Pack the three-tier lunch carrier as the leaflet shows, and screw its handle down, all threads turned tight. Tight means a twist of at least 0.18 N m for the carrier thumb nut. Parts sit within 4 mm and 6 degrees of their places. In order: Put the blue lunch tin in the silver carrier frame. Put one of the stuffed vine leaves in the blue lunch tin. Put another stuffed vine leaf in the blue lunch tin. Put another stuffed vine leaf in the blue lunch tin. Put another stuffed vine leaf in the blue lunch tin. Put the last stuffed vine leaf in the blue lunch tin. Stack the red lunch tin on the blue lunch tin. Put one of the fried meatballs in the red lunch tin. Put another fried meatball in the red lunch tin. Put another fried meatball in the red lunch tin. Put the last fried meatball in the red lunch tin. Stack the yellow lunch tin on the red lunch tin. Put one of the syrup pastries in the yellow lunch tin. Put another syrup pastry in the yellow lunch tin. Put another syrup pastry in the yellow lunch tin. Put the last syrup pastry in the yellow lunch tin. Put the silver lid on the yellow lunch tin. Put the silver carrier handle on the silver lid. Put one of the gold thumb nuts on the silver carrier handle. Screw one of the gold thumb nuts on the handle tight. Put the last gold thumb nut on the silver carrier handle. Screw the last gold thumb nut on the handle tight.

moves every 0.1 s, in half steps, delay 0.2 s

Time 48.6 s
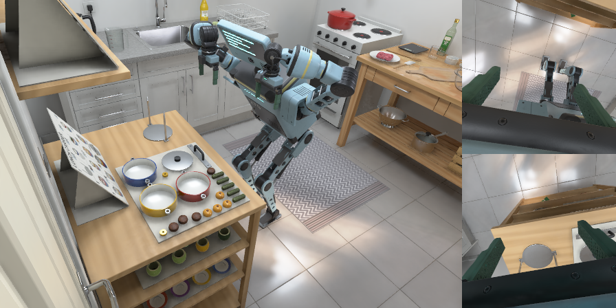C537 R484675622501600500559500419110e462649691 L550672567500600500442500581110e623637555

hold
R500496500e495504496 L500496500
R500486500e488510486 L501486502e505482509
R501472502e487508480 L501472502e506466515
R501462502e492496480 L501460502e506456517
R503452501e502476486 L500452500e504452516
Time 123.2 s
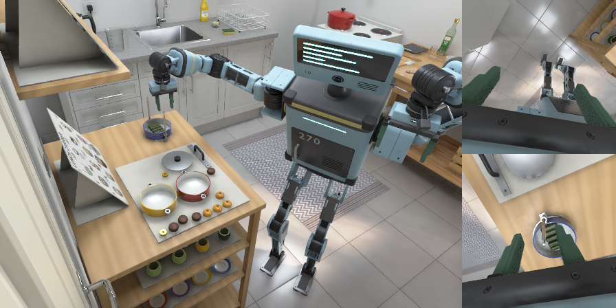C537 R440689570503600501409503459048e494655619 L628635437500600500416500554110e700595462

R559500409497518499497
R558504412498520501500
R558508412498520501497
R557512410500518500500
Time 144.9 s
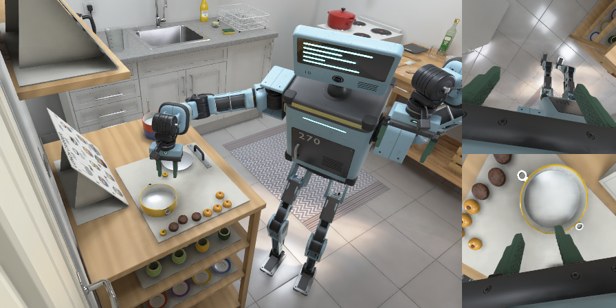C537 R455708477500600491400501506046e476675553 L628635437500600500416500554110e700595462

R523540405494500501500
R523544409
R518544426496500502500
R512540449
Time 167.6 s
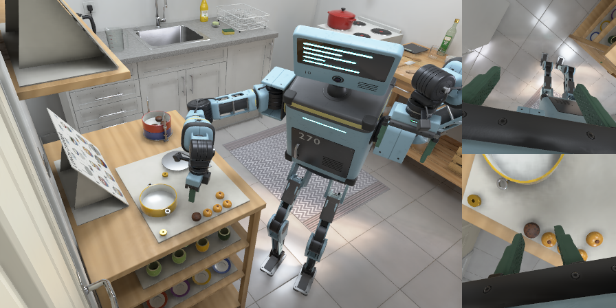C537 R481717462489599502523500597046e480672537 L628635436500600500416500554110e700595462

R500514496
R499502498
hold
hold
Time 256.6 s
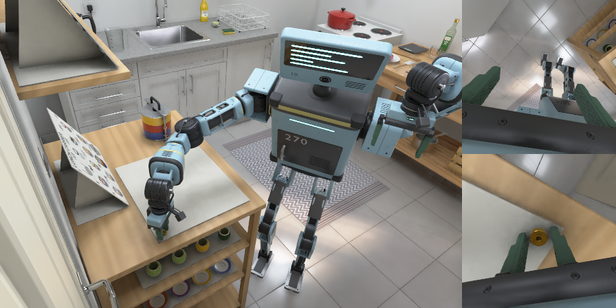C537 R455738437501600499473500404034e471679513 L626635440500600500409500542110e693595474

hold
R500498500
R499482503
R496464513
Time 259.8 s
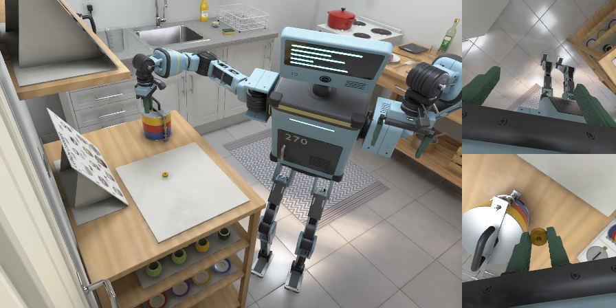C537 R419692572500600499479499402024e480652617 L626635440500600500409500542110e693595474

R476484598501498502500
R475486600
R474492599
R476498593502500499500
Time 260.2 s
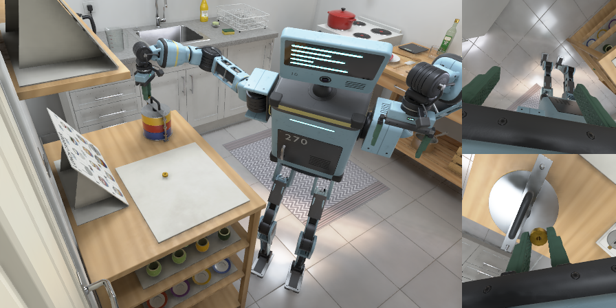C537 R413688595500600499480499402024e485647621 L626635440500600500409500542110e693595475

R483510567
R491520539
R495516516
hold
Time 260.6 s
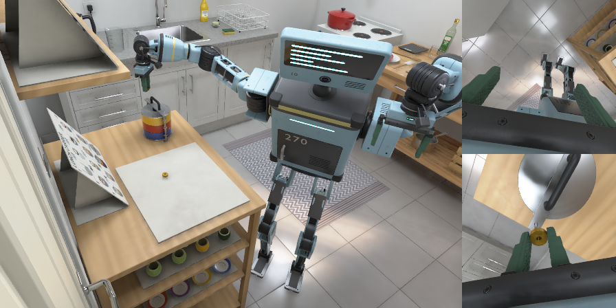C537 R409688612500600499480500402024e485646620 L626635440500600500409500542110e693595474

hold
hold
R497516499500504500500
R497532499500510500500e499518503
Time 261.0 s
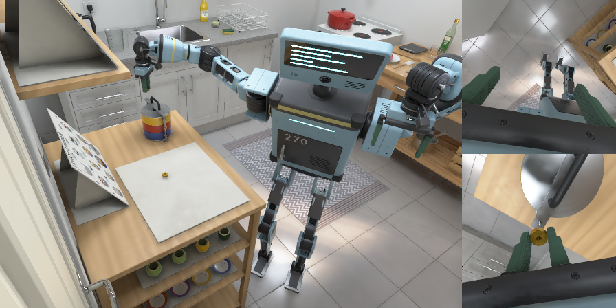C537 R408690613500600500480500402024e485647620 L626635440500600500409500542110e693595474

R497534499
R499530498
R500522500498502501500
R500518500
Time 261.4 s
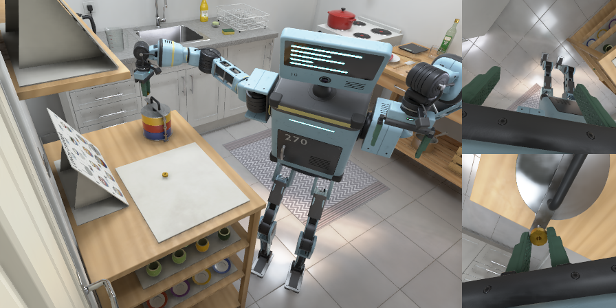C537 R408696613500600500476500403024e485650621 L626635440500600500409500542110e693595474

R500516500500500500500
R500514500
R500508500
R500504500
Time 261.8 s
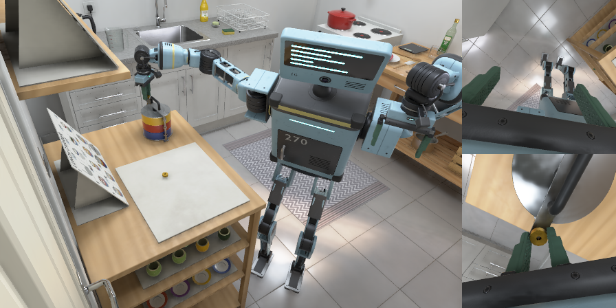C537 R408700613500600500475500403024e485651621 L626635440500600500409500542110e693595474

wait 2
R500504500500546500500
R500504500500592500500e498502501
R500504500500608500500
R499504498500610500500
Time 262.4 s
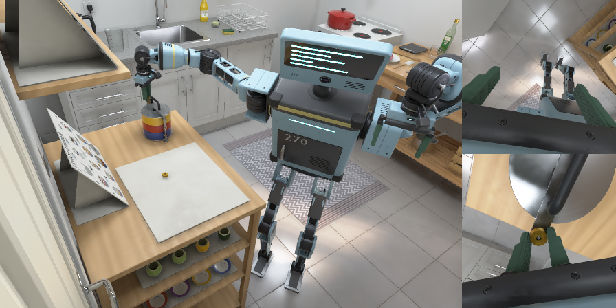C537 R408700613500600500462500408024e485651621 L626635440500600500409500542110e693595474

R499504498500612500500
R499504498500612500500e500498500
R499504498500610500500
R497504499500610500500
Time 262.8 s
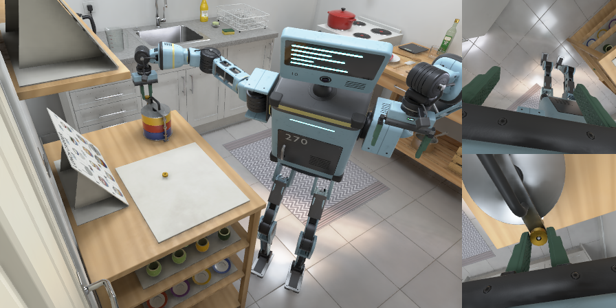C537 R408700614500600500406500466024e485649621 L626635440500600500409500542110e693595474

R497504499500610500500e499498498
R497504499500610500500
R497502499500610500500
R497502499500610500500e500496500
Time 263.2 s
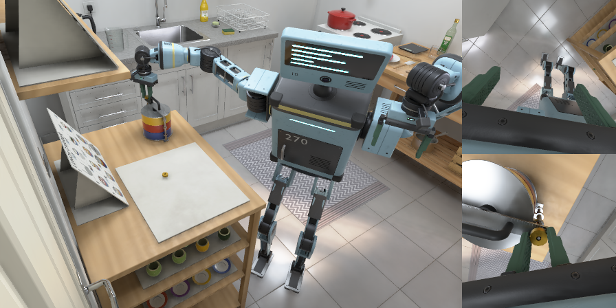C537 R408700614500600499412500547024e485649621 L627635440500600500409500542110e693595474

R496502500500610500500
R496502500500612500500
R496502500501612502500e499494498
R496502500501610502500
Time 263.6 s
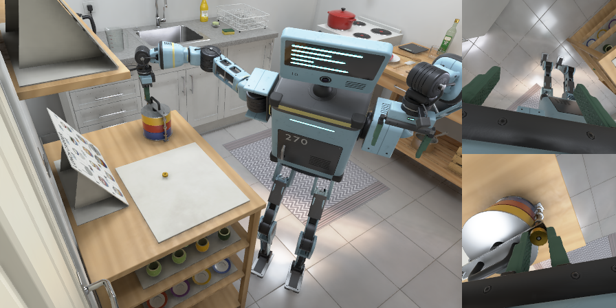C537 R409700613500600499475501597024e485647621 L626634440500600500409500542110e693595475

R496502500500610500500
R496502500500610500500e499492498
R496502500501610502500
R496502502501612502500
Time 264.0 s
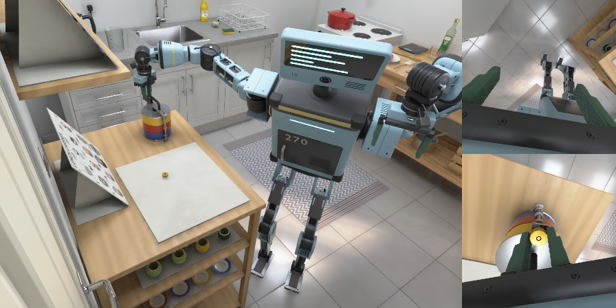C537 R408700613500600499555501584024e486645620 L626635440500600500409500542110e693595474

R496502502500612500500e497492495
R496502502500610500500
R496500502502610499500
R496500502502610499500e497490495
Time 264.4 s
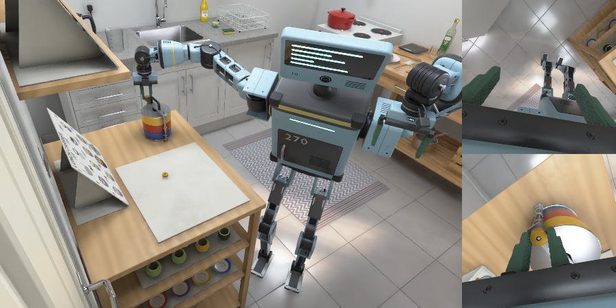C537 R408700613500600499599500515024e486643620 L626635440500600500409500542110e693595474

R496500502500610500500
R498500501500596500510
R498500501501520502507
R498500501500436500500e500512504
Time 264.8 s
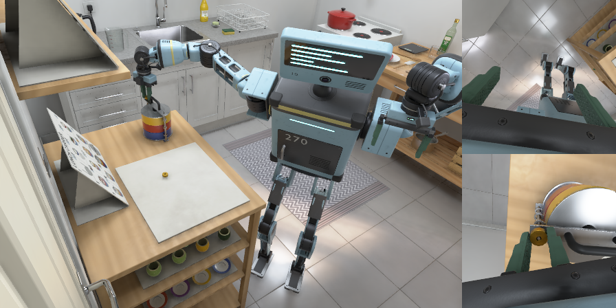C537 R408701613500600499578500437024e485641619 L626634440500600500409500542110e693595475

R498500501500398500500
R498500501501390502500
R498502501501390502500e500514504
R498502501500390500500
